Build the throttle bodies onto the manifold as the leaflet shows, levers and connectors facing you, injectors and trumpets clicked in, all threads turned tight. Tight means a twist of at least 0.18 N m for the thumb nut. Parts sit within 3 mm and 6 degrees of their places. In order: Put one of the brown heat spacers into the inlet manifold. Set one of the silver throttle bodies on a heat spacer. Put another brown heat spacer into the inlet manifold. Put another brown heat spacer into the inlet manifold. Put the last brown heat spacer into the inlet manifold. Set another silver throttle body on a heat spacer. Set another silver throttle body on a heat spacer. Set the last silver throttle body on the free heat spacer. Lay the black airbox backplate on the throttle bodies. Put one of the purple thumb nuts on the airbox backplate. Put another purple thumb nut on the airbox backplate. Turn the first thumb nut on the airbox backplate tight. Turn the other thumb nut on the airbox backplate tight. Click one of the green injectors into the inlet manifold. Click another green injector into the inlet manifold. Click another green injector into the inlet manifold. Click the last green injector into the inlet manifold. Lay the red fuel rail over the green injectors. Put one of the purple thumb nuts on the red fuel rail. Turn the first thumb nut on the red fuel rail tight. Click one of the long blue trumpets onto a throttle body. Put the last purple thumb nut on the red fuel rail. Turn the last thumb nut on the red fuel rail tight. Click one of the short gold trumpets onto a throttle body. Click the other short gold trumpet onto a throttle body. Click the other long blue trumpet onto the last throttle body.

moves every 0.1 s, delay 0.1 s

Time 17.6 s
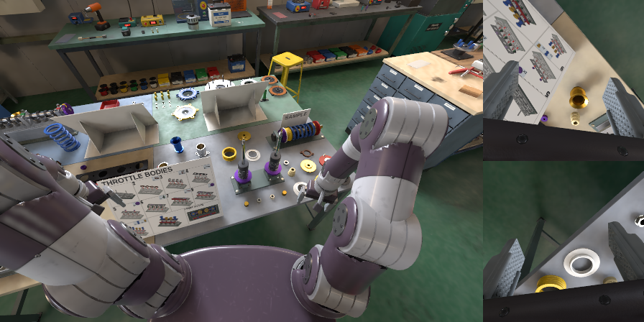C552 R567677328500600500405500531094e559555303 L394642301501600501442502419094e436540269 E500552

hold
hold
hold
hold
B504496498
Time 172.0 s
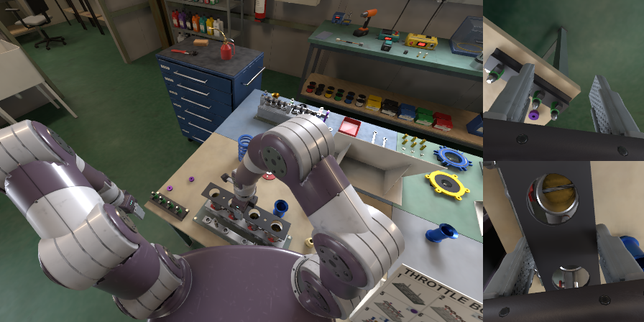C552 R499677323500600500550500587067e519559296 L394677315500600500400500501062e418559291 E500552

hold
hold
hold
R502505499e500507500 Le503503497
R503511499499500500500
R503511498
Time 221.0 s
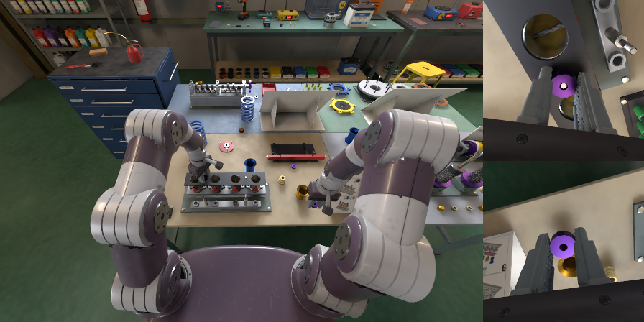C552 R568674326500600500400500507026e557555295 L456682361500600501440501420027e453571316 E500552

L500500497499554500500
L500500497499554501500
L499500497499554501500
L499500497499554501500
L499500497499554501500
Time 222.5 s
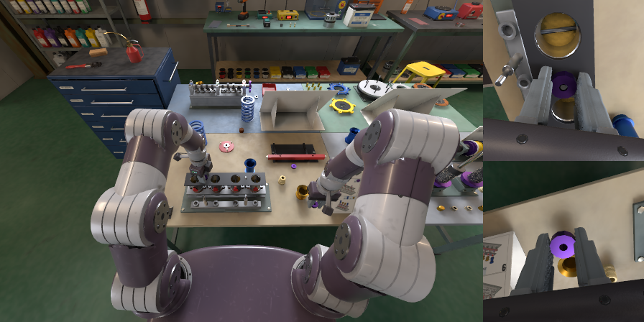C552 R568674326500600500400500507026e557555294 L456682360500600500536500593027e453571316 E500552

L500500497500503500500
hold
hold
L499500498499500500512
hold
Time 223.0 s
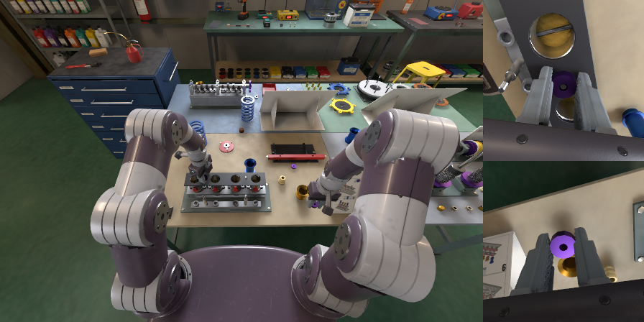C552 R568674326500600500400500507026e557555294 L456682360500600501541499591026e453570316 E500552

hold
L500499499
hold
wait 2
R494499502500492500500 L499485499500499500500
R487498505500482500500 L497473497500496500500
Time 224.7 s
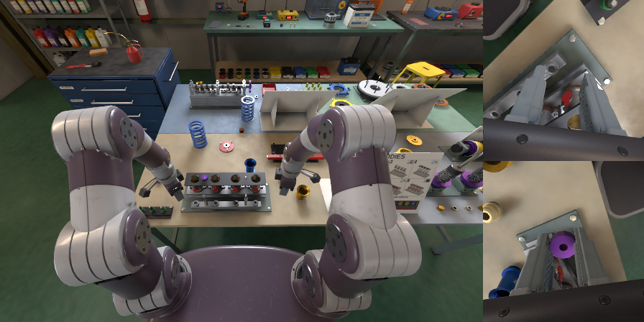C552 R538671342501600500486500401026e542557302 L432674334500600501430499572038e441558300 E500552

R467498517501454501500e483505510 L481501479499472500500e491497497
R467498517501453501500 L487501486499482501500e493500494
R467498517501452501500 L494501493500491501500
R467496517500452501500
R468496517500454501500
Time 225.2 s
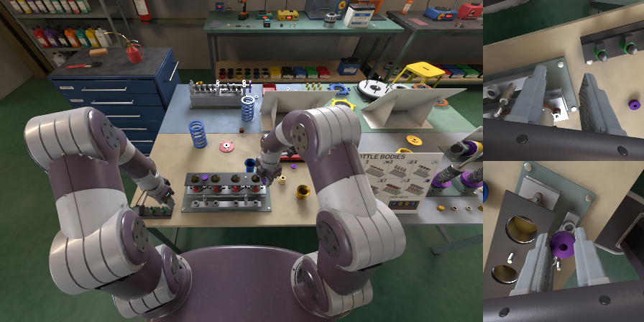C552 R520670351501600500567499425026e533561306 L424675327500600501409500541038e436556296 E500552

R469497517500455501500 L500499499
R469498517500454501500
R470499516501455501500
R477507511501467501500
R487515506501481501500
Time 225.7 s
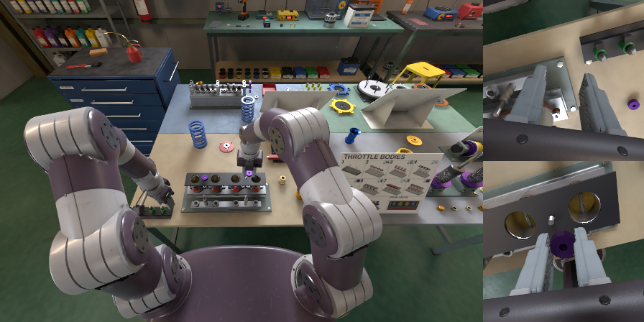C552 R504670360501600500600499498026e524567311 L424675327500600500409500541038e436556296 E500552

R495513503500492501500
hold
hold
hold
hold
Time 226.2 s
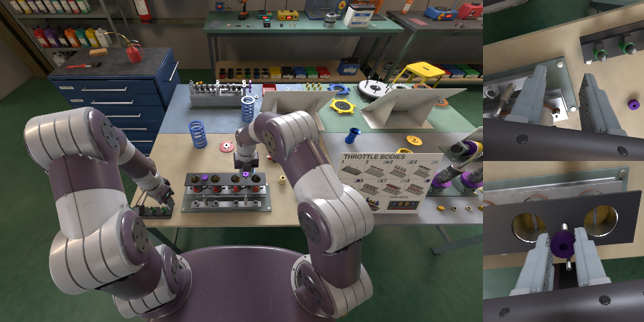C552 R501674361500600500600500509026e521571313 L424675327500600500409500541038e436556296 E500552

hold
R502499499 L501499499
L502499499
R502500499
hold
hold
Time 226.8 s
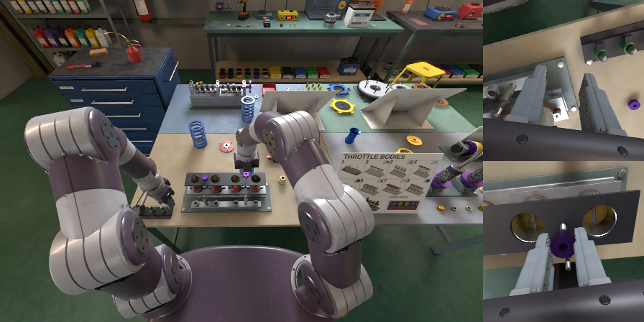C552 R502674361500600500600500509026e522571314 L425675327500600500409500541038e436556296 E500552

hold
R501504500
R501508501
R500509501
R500508500
R501508499
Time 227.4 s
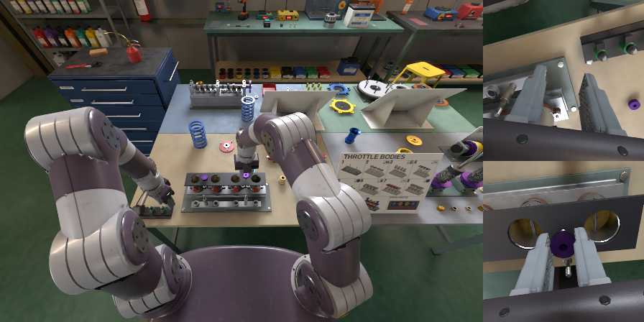C552 R502678362500600500600500509026e521573315 L425675327500600500409500541038e436556296 E500552

R501507499
R501504499
hold
hold
R501501499501522500500
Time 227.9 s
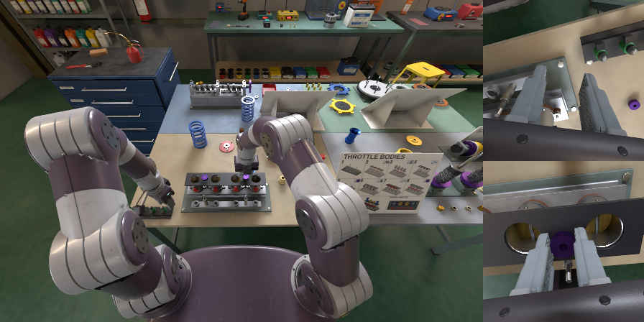C552 R502680362500600500600500509026e521575316 L425675327500600500409500541038e436556296 E500552

R501501499501545500500
R501501499500555500500
R501501499500556500500
R501501499500557500500
R501501499500556500500
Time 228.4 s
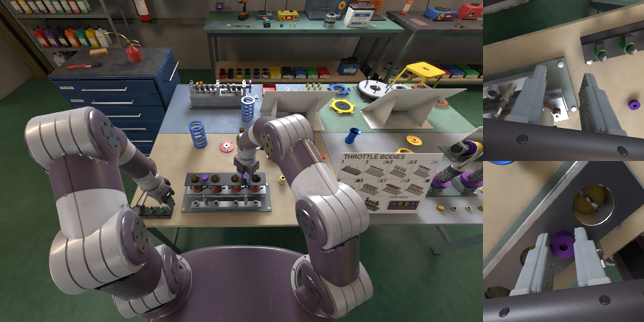C552 R502680362500600500574500433026e521574316 L425675327500600500409500541038e436556296 E500552

R501500499500556500500
R501500499500556500500
R501500499500557500500
R501500499500556500500
R501500499500556499500
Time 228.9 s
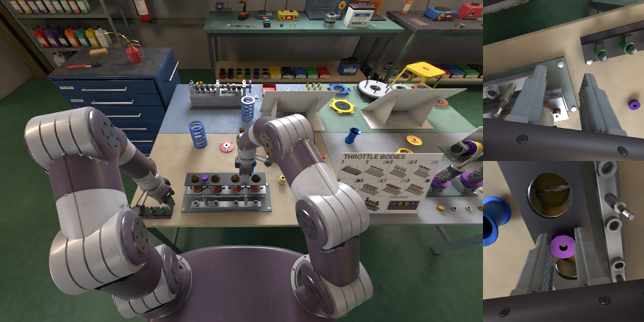C552 R502680362500600500471500404026e521574316 L425675327500600500409500541038e436556296 E500552

R501500499500556499500
R501500499500556500500
R501500499500555500500
R501500499500555500500
R501500499500556500500
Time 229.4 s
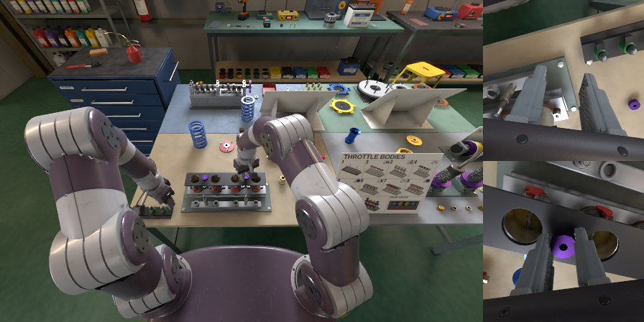C552 R502680362500600500403500474026e521574316 L425675327500600500409500541038e436556296 E500552

R501500498500556500500
R501500498500556500500
R501500498500555500500
R501500498500556499500
R501500499500555499500
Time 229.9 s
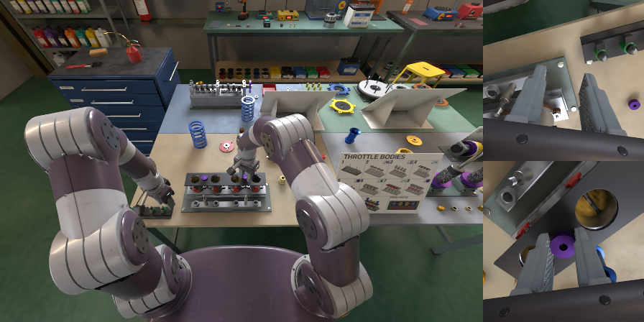C552 R502680362500600500421499562026e521574316 L425675327500600500409500541038e436556296 E500552

R500500499500555500500
R500500499500556500500
R500500499500556500500
R500500499500556500500
R500500499500556500500
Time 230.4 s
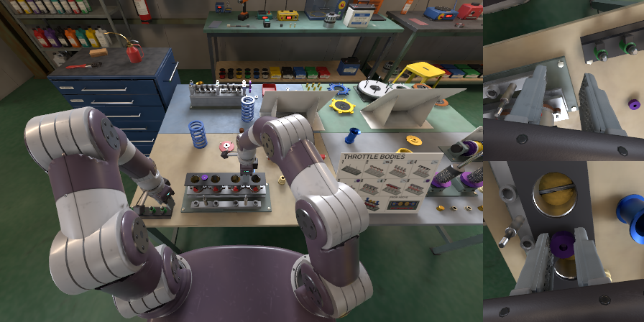C552 R502680362500600500511500599026e521574316 L425675327500600500409500541038e436556296 E500552

R500500499500556500500
R500500499500552500500
R500500499500533500500
R500500499500512500500
hold
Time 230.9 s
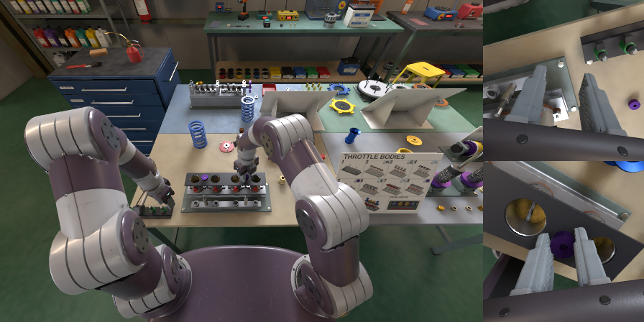C552 R502680362500600500579500561026e521574316 L425675327500600500409500541038e436556296 E500552

hold
R501500499500500500511
hold
hold
hold
R500498499500496500500
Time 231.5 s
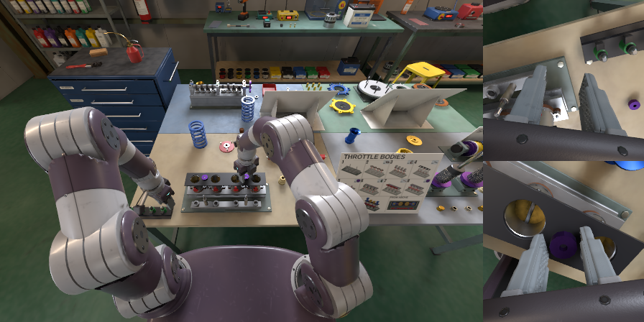C552 R502680362500600500580500560037e521575316 L425675327500600500409500541038e436556296 E500552

R500498499500477500500
R501499499500456500500
R501500499500446500500
R501500499500444501500
R501499499500444501500
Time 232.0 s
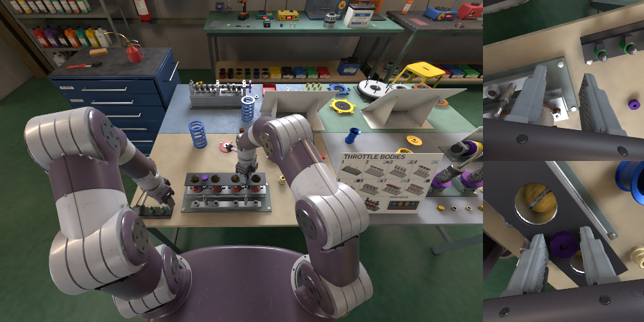C552 R502680362501600500538499592037e521574316 L425675327500600500409500541038e436556296 E500552

R501499499500444500500
R500499499500444500500
R500499499500444500500
R501499499500444500500
R501499499499444500500
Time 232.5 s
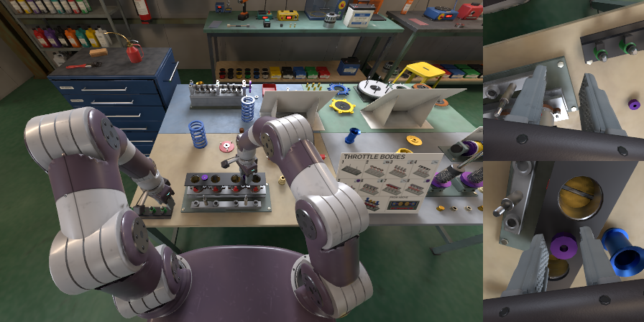C552 R502680362500600501441500580037e521574316 L425675327500600500409500541038e436556296 E500552

R501499499499444500500
R501499500500444500500
R501500499500444501500
R501499499500444501500
R501499499500444500500
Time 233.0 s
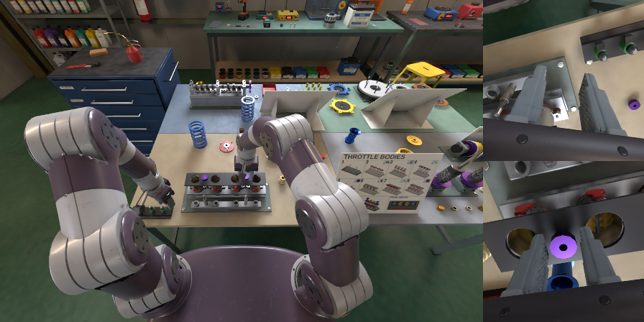C552 R502680362500600500400500490037e521574316 L425675327500600500409500541038e436556296 E500552

R501499499500444500500
R500499499500444500500
R500499499500444500500
R501499499500444500500
R501500499500444500500
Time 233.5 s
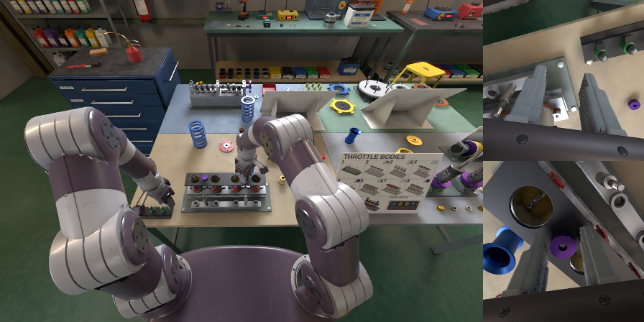C552 R502680362500600500456500410037e521574316 L425675327500600500409500541038e436556296 E500552

R501500499500444501500
R501499499500444501500
R501499499500444500500
R501499499500444500500
R500499499500444501500
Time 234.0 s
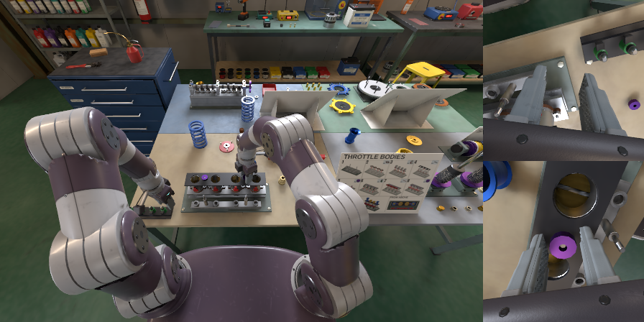C552 R502680361500600500555500416037e521575316 L425675327500600500409500541038e436556296 E500552

R501499499500444501500
R501499499501444500500
R501499499501448500500
R500499499500467500500
R501499499500488501500
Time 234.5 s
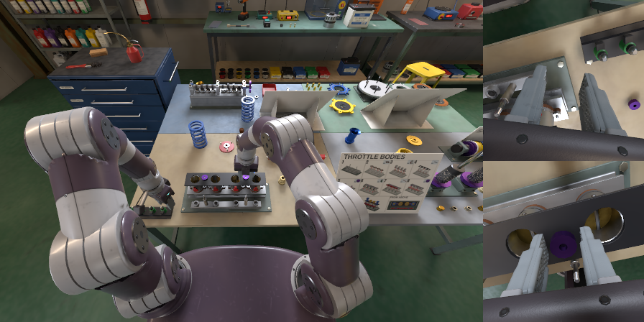C552 R502680361501600500600499502037e521574316 L425675327500600500409500541038e436556296 E500552

R501500500500498501500
R501500499500500500463
hold
hold
hold
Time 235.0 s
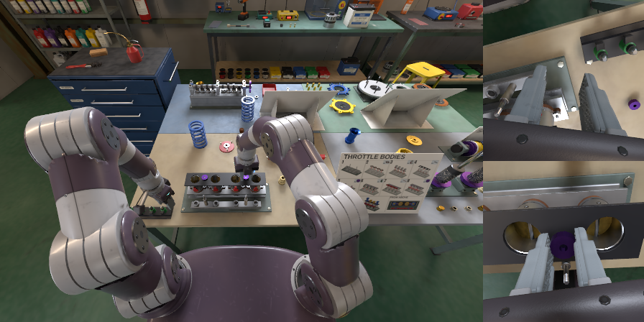C552 R502680361500600500599500513026e521575316 L425675327500600500409500541038e436556296 E500552

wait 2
R501499499500523500500
R501499499500546500500
R501499499500556500500
R501499499500556500500
R501499499500556500500
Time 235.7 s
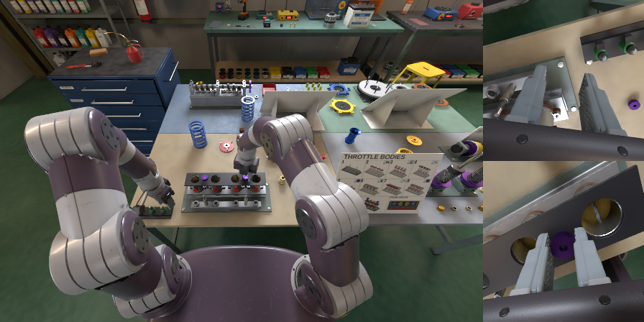C552 R502680362500600500592500461026e521575316 L425675327500600500409500541038e436556296 E500552

R501499499500556499500
R501499499500556499500
R501499499500556500500
R501499499500556500500
R501499499500556500500
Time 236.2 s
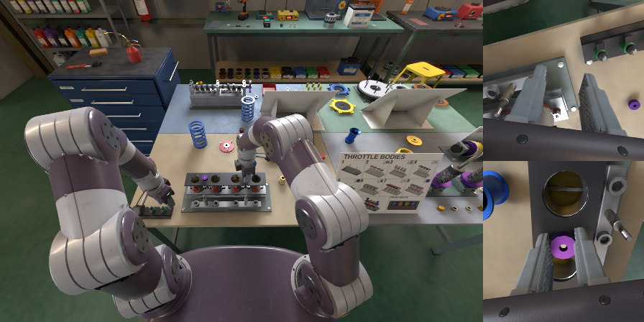C552 R502681362500600500514500401026e521575316 L425675327500600500409500541038e436556296 E500552

R501499499500556500500
R501499499500556500500
R501499499500556500500
R501499499500556500500
R501499499500556500500
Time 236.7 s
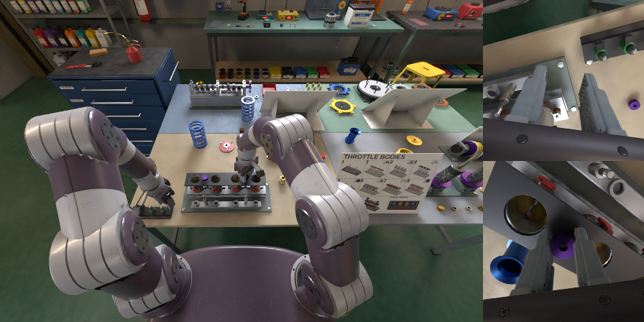C552 R502681362500600501423500436026e521574316 L425675327500600500409500541038e436556296 E500552

R501498499500556500500
R501498499500556500500
R501498499499556500500
R501498499500557500500
R501498499500557499500
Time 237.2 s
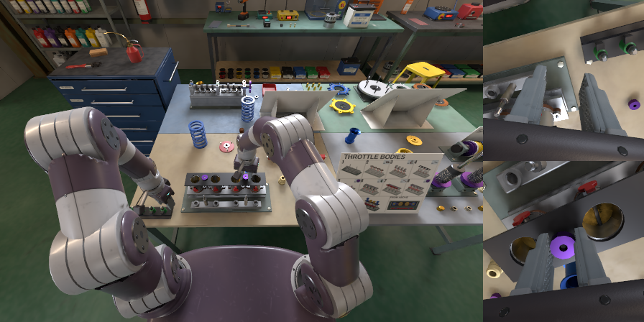C552 R502681362500600500410500543026e521575316 L425675327500600500409500541038e436556296 E500552

R501498499500556499500
R501498499500556500500
R501498499500556500500
R501498499500556500500
R500498499500556500500
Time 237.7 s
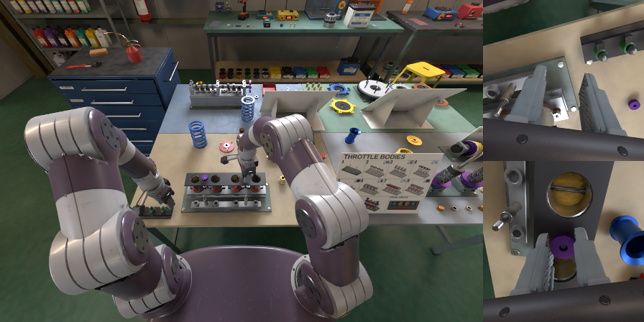C552 R502681362500600500480500598026e521575316 L425675327500600500409500541038e436556296 E500552

R500498499500555499500
R500498499500556500500
R501498499500552500500
R501498499500533500500
R501498499500513500500
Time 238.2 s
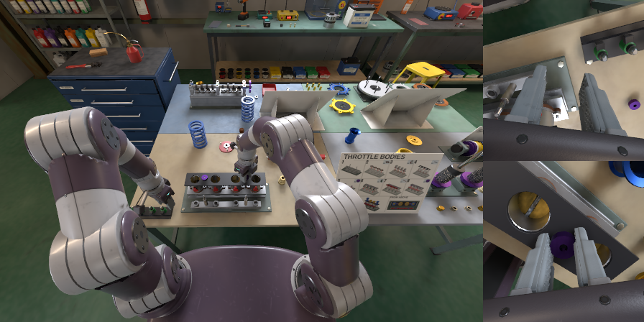C552 R502681362500600500576500565026e521575316 L425675327500600500409500541038e436556296 E500552

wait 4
R501497499
hold
hold
R501497499500500500511
hold
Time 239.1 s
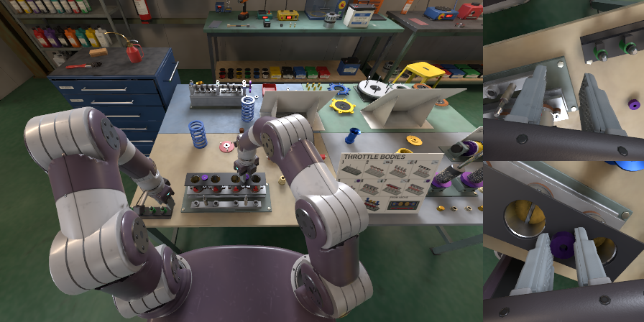C552 R502681361500600500579500561026e521575316 L425675327500600500409500541038e436556296 E500552

hold
hold
R500500499500488500500
R500499499500466500500
R501499499500450500500
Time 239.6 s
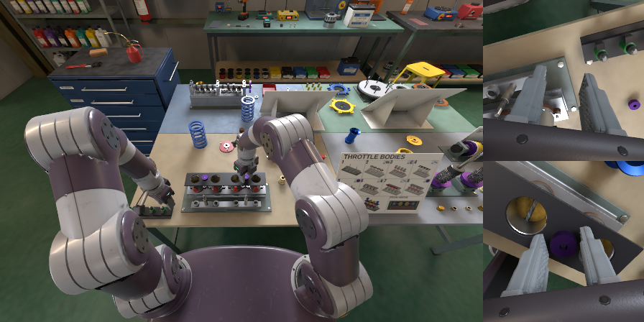C552 R502680362500600500571500571037e521574316 L425675327500600500409500541038e436556296 E500552

R501499499500445500500
R501499499500444501500
R501499499500443501500
R501499499500444500500
R501499499500444500500
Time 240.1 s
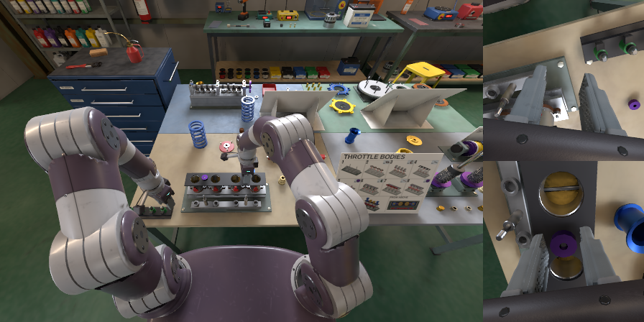C552 R502680362500600500477500597037e521574316 L425675327500600500409500541038e436556296 E500552

R500499499500444500500
R500500499500444500500
R501500499500444500500
R501499499499444500500
R501499499499444500500
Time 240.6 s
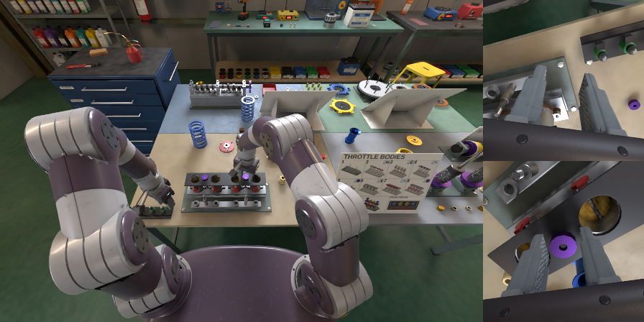C552 R502680362500600501405500531037e521574316 L425675327500600500409500541038e436556296 E500552

R501499499500444501500
R501499499500444501500
R501499499500444500500
R501499499500444500500
R500499499500444500500
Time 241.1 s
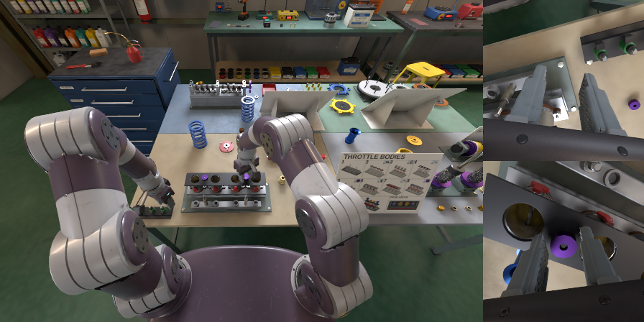C552 R502680362500600500424500435037e521574316 L425675327500600500409500541038e436556296 E500552

R500499499500444500500
R501499499500444500500
R501499499500444501500
R501499499500444501500
R501499499500444500500
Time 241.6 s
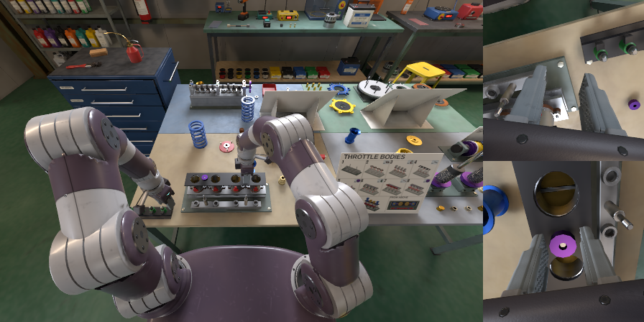C552 R502680361500600500517500401037e521574316 L425675327500600500409500541038e436556296 E500552

R501499499501444500500
R500499499500444501500
R501499499500444501500
R501499500500445500500
R501500499500444500500
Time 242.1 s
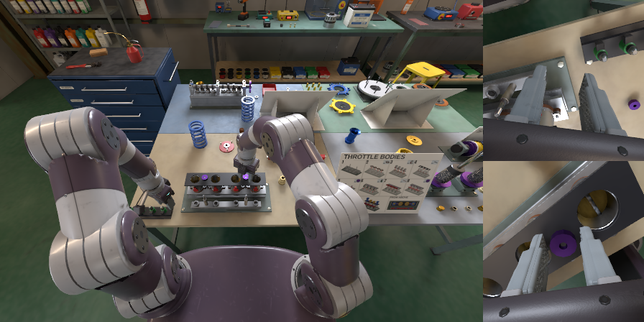C552 R502680361500600500593500464037e521574316 L425675327500600500409500541038e436556296 E500552

R500500499500456500463
R501500499500478501500
R501500499
hold
hold
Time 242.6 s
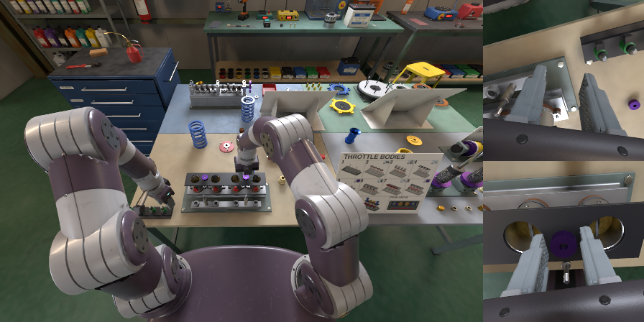C552 R502680362500600500599500513037e521575316 L425675327500600500409500541038e436556296 E500552

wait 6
R500500499
hold
hold
R500500499501522500500
R500500499501545499500
R501500499500556499500
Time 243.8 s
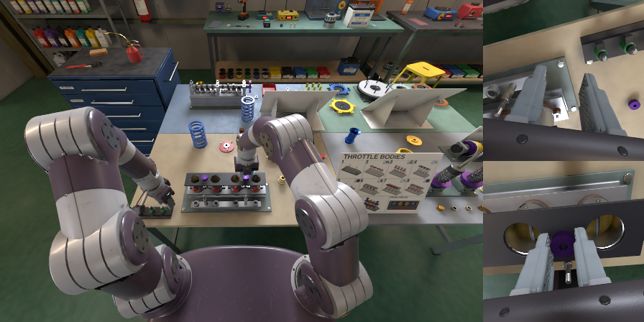C552 R502680362500600500600500501026e521575316 L425675327500600500409500541038e436556296 E500552

R501500499500557500500
R501500499500556500500
R501500499500556500500
R501500499500556500500
R501500499500556500500
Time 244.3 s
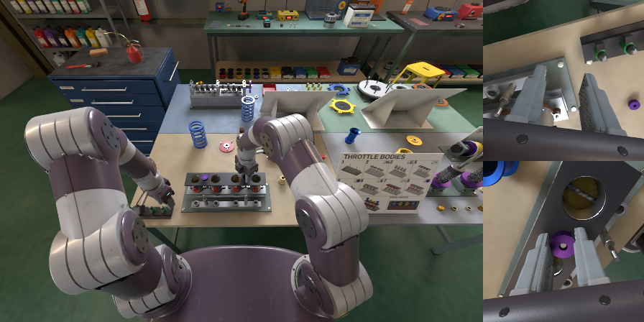C552 R502681362500600501553501415026e521574316 L425675327500600500409500541038e436556296 E500552

R501500499500556500500
R501500499499556500500
R501500498499557500500
R501500498500556500500
R501500498500556500500
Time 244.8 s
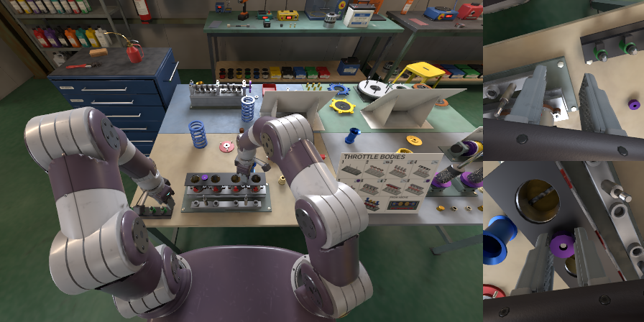C552 R502681362500600501454500411026e521575316 L425675327500600500409500541038e436556296 E500552

R501500498499556500500
R501500498499556500500
R501499498500556500500
R501499498500557500500
R501499498500556500500
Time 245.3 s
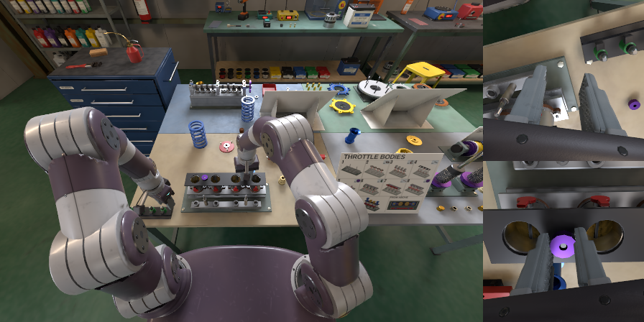C552 R502681362500600501400500493026e521574316 L425675327500600500409500541038e436556296 E500552

R500499498500556500500
R500499498499556500500
R500499498499556500500
R500499498500556500500
R500499498500556500500
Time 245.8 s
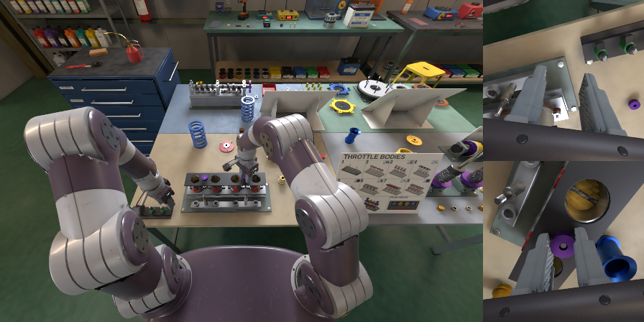C552 R502681362500600500442500582026e521575316 L425675327500600500409500541038e436556296 E500552

R500499498500556500500
R500499498500556500500
R500499498500556500500
R500499499500556500500
R500499499500552500500
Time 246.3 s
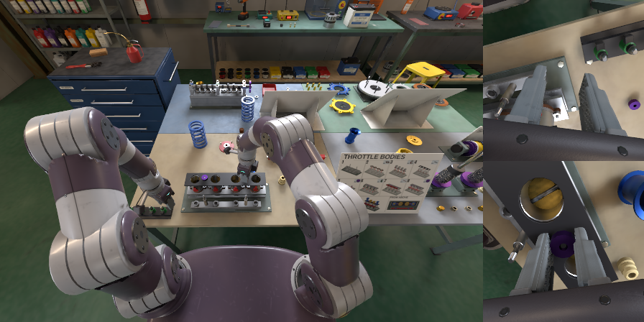C552 R502681361500600501540500591026e521574316 L425675327500600500409500541038e436556296 E500552

R500499499500533500500
R500499499500513500500
hold
hold
R500499499500500500511
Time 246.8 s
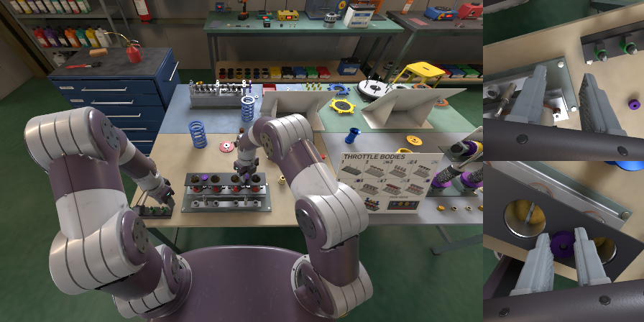C552 R502681362500600501580500561026e521574316 L425675327500600500409500541038e436556296 E500552

hold
R500499499500496500500
R501499499500477500500
R501499499500456500500
R501499499500446500500
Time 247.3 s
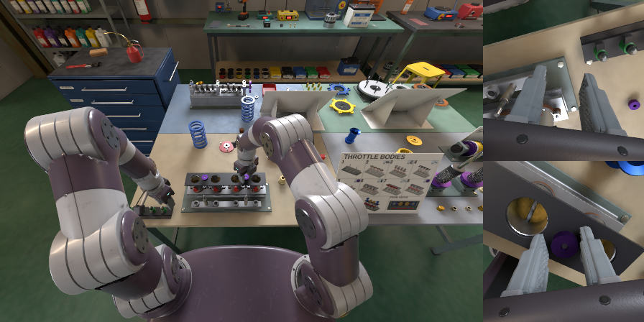C552 R502681362500600501571500571037e521574316 L425675327500600500409500541038e436556296 E500552

R501499499500444500500
R501499499500444500500
R501499499500444500500
R501499499499444500500
R501499499499444500500
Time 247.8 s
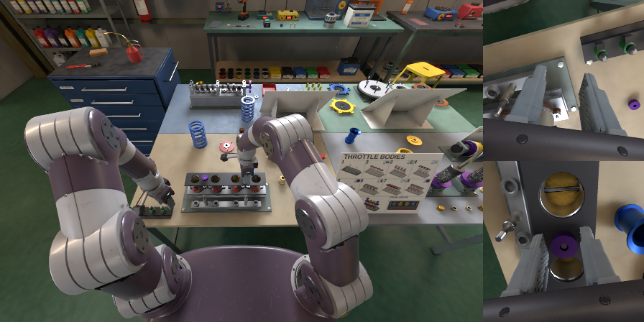C552 R502681361500600501468500595037e521574316 L425675327500600500409500541038e436556296 E500552

R501500499500444501500
R500500499500444501500
R501499499500444500500
R501499499500445500500
R501499499500444500500
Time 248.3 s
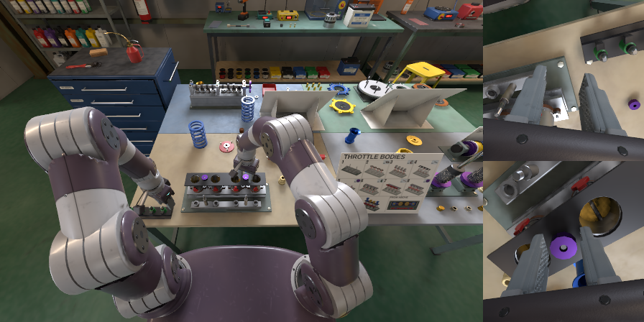C552 R502681361500600500405500531037e521575316 L425675327500600500409500541038e436556296 E500552

R501499499500444500500
R500499499500444500500
R500499499500444500500
R501499499500444500500
R501499499500444500500
